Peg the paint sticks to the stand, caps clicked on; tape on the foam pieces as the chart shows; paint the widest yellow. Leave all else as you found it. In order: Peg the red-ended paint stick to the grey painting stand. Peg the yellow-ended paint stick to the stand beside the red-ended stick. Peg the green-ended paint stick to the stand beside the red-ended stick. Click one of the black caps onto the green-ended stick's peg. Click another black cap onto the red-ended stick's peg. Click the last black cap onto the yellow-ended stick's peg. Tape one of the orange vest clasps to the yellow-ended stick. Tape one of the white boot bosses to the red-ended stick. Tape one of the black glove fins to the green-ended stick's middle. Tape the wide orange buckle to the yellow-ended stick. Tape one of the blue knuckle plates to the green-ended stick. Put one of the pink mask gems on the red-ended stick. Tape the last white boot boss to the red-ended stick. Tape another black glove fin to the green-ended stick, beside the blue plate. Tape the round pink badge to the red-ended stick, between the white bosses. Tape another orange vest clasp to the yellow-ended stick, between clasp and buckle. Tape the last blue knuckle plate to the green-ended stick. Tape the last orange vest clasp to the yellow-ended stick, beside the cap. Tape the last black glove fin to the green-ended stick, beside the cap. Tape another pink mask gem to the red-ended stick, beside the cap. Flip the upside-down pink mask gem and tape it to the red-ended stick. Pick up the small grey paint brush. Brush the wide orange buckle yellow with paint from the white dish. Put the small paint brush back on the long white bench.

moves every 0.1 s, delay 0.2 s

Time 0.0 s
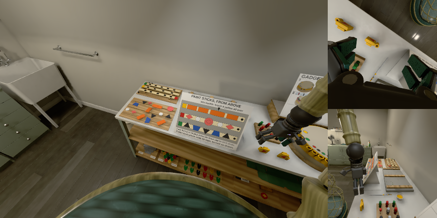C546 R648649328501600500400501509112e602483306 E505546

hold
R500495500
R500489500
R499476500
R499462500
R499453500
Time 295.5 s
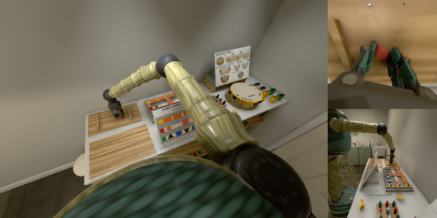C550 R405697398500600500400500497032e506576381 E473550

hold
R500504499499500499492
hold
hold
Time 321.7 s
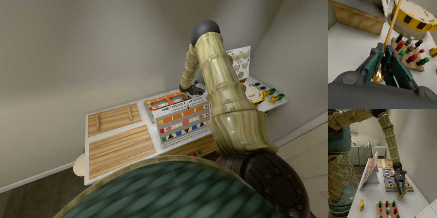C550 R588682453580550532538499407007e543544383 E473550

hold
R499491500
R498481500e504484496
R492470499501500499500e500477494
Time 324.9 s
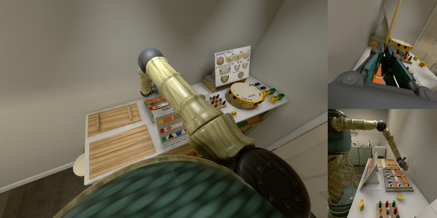C550 R515665456593500538538500407007e486566372 E473550

R503510498
R500505499
hold
hold
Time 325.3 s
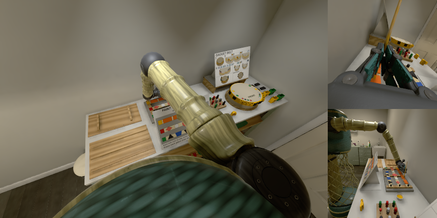C550 R519672455593500537537500407007e488571373 E473550

R500501500
R500502500
hold
hold
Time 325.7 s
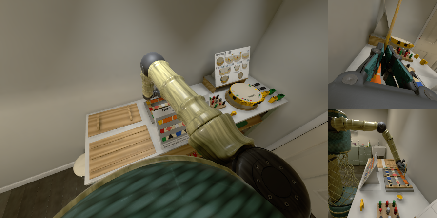C550 R519672455593500537537500407007e488571373 E473550

hold
R500501499
R502501492
R504501485
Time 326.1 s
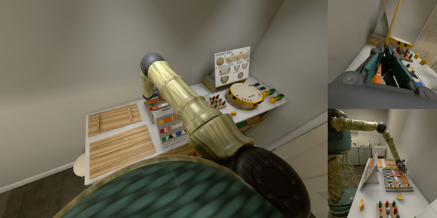C550 R519672455593500537537500407007e488571373 E473550

R504501485
hold
R497501509
R492501521
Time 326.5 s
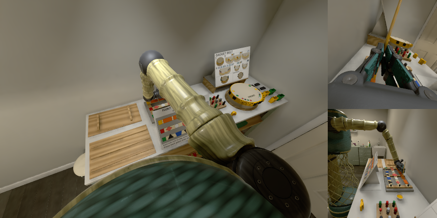C550 R520672450593500538538500407007e487568373 E473550

R492501520e504511503
R496501510
R503501493
R508501481
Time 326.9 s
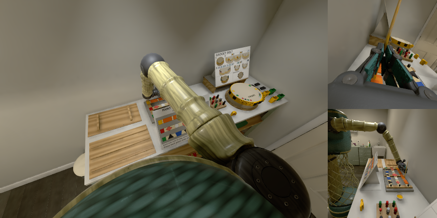C550 R518671457593500537537499407007e488572373 E473550

R508501480
R505501488
R498501506
R493501520e506511503
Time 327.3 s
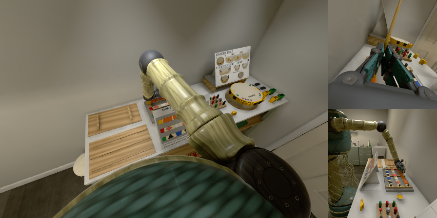C550 R520671451592500538538501408007e487568373 E473550

R492501520
R497501510
R503501493
R508501481
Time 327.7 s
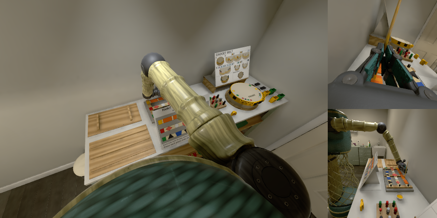C550 R518671457593500537537499407007e489572373 E473550

R508501481
R504501489
R498501506
R493501519
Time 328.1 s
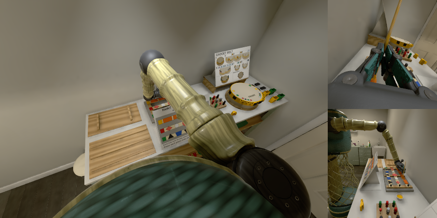C550 R521671451593500538538501407007e487568373 E473550

R492501519
R496501510
R503501493e502494501
R508501481e503486501
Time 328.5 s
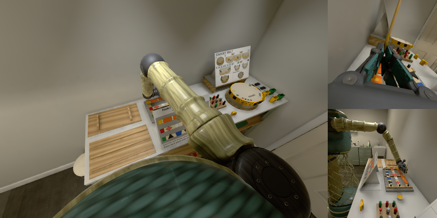C550 R518671457593499537537499407007e488572373 E473550

R508501481
R504501489
R497501506
R493501519
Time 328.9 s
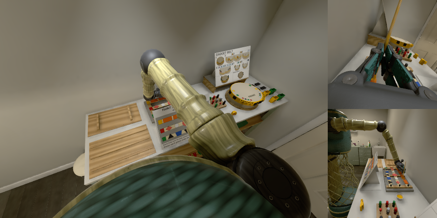C550 R521671451593500538538501407007e488568373 E473550

R493501519
R497501509
R502501493
R507500482
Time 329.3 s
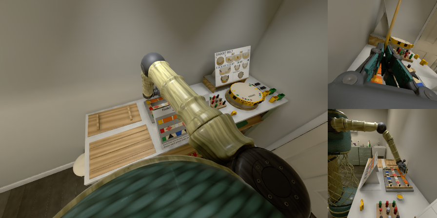C550 R519671457593500537537499407007e488571373 E473550

R507501481
R504501489e502495501
R498501506e506504503
R494501519
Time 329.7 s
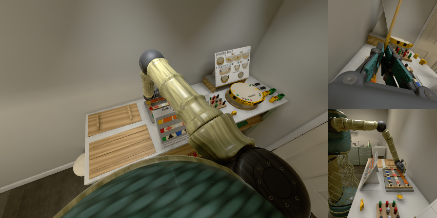C550 R521671451592500538538501408007e488568373 E473550

R493501520
R496501510
R503501494
R510500484
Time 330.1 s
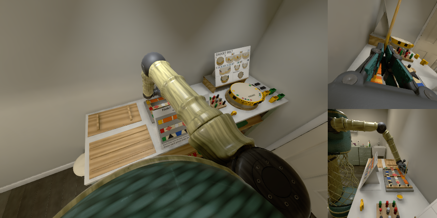C550 R519671457593500537537499407007e489572374 E473550

R510501483
R506501491
R498501506
R494500517
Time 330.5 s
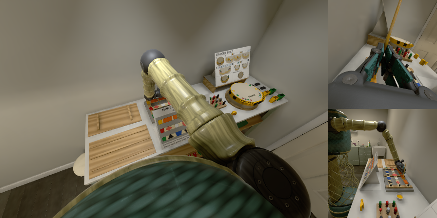C550 R522671452592500538538501408007e488568373 E473550

R495500515
hold
R499500501
hold
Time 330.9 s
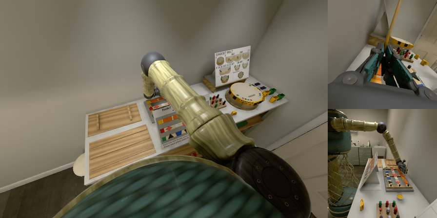C550 R521671456593500537537500407007e489571373 E473550

hold
R498501503e503500502
hold
R503500493
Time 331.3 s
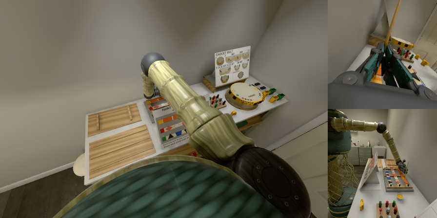C550 R520671457593500537537500407007e489571374 E473550

R507500483
R507500483
R503501490
R498501506
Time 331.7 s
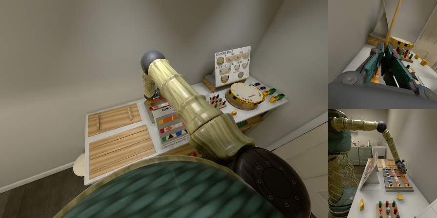C550 R522671452592500538538500408007e489568373 E473550

R493500518
R493500518e504510504
R497501509
R503500494
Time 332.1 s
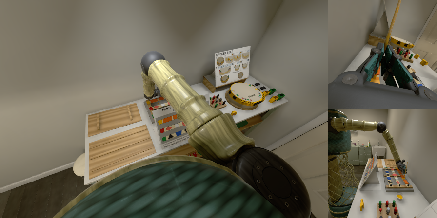C550 R521671457593500537537500407007e489571374 E473550

R507500483
R507500483
R503501491
R497500506
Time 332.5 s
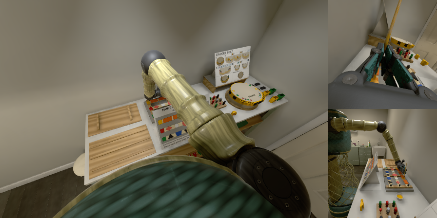C550 R523671452592500538538500408007e489568373 E473550

R493500517
R493501518
hold
R502500493e501496501
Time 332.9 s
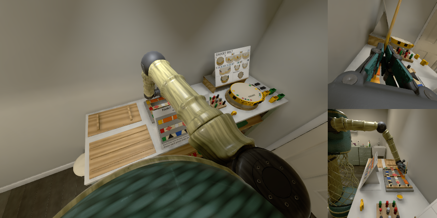C550 R521671456593500537537500407007e489570373 E473550

R507500483e502486500
R507500483
R503500490
R497500505
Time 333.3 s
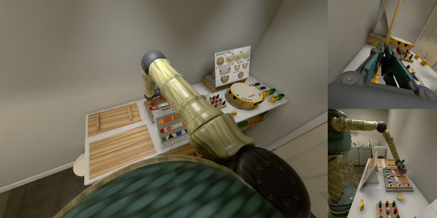C550 R523671453592500538538500408007e489568374 E473550

R493500518
R493501518
hold
R502500493
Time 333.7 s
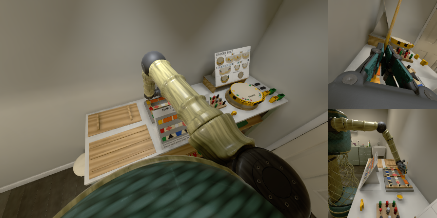C550 R521671457593500537537500407007e489571374 E473550

R506500483e501487500
R506500483
R504500491
R498501505
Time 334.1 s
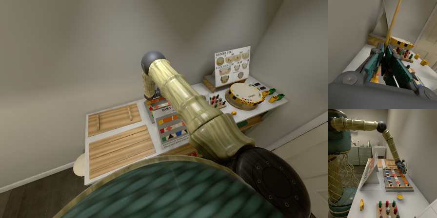C550 R523672453592500538538500408007e489569374 E473550

R493500517
R493500517
R497501509
R502500494
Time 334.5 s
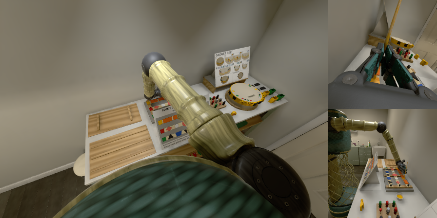C550 R521672457593500537537500407007e490572374 E473550

R506500482
R506500482
hold
R498500506e504504502
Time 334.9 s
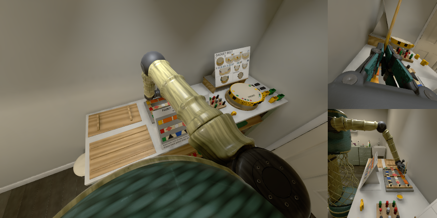C550 R523672452592500538538500408007e488569373 E473550

R494500518e507511504
R494501517e503510501
R496501509e499504500
R500500499
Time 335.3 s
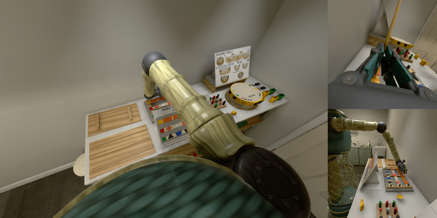C550 R521671457593500537537500407007e490571374 E473550

R502500493
R503498492
R502496494
R501496497
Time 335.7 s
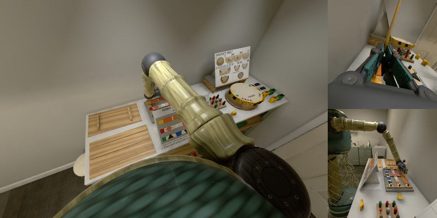C550 R521672456593500538538500407007e489571374 E473550

R500498498
hold
hold
R495496501
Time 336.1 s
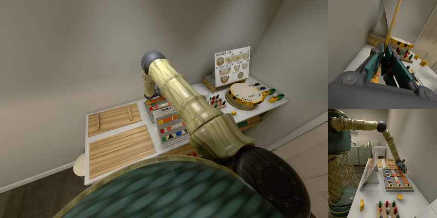C550 R522671455593500537537500407007e489569373 E473550

R490492502
R483487505
R479483506
R482485505
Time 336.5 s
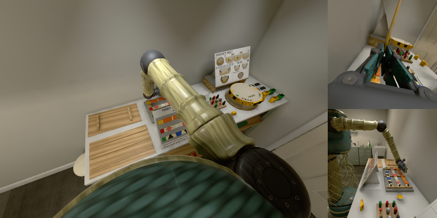C550 R518668456593500538538500407007e487568373 E473550

R488490503
R494496501
hold
hold
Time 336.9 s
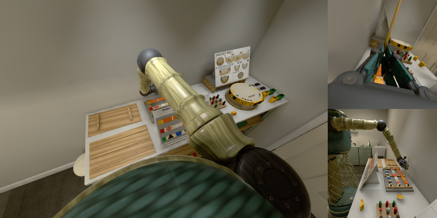C550 R512663457593500537537500407007e485566371 E473550

hold
R508500499499500501500
R518501499499500503500
R534502499498500507500
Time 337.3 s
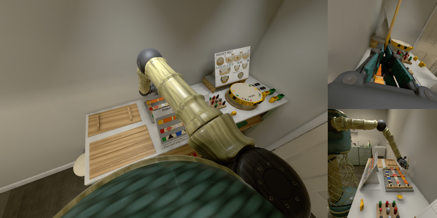C550 R513663457593501537537500407007e486565372 E473550

R547503498496500509500e530471511
R557503497495500511500e538467513
R560504497495500512500e542469513
R561504496496500512500e545471512
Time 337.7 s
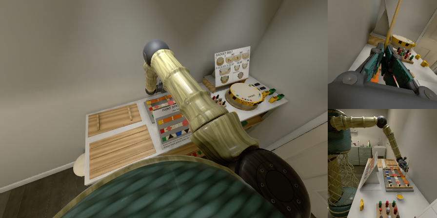C550 R532665457592513538538500408007e497555376 E473550

R561505496496500511500e548473510
R561504497495500511500e550476509
R562504497495501512500e551476506
R561504496495501512500e553477504
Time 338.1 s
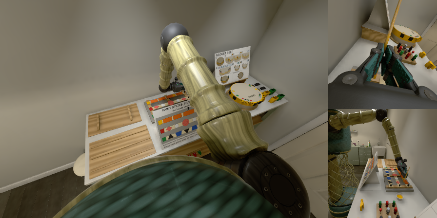C550 R555667455589528537538500408007e511546379 E473550

R559505496495500511500e554481503
R550508497496500509500e547489502
R538513498497500508500
R521521498
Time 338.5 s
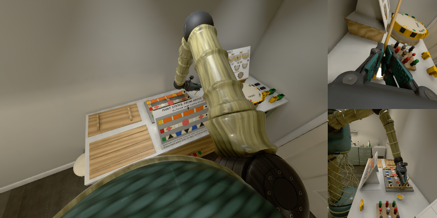C550 R583670454582547533538500407007e538536381 E473550

R507527499
R499526499e498523506
R498519500
R500510499
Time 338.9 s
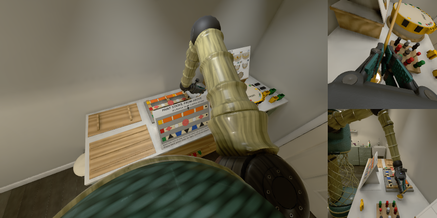C550 R589680453581550532537499407007e542544383 E473550

hold
hold
hold
hold
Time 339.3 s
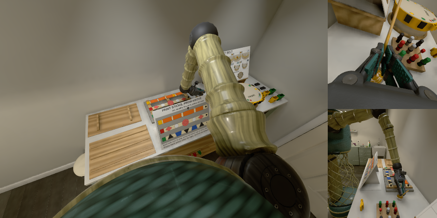C550 R588683454580550533538500407007e542546384 E473550

hold
R500492500
R499482500
R495471499e500476494
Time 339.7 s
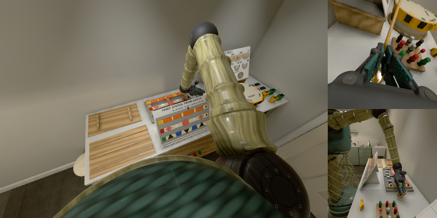C550 R588682453580550533538500407007e542545384 E473550

R488466499501500498500e495475493
R469474500503500493500e475489495
R451487501504501489500e453509498
R440494502505501486500e441522498
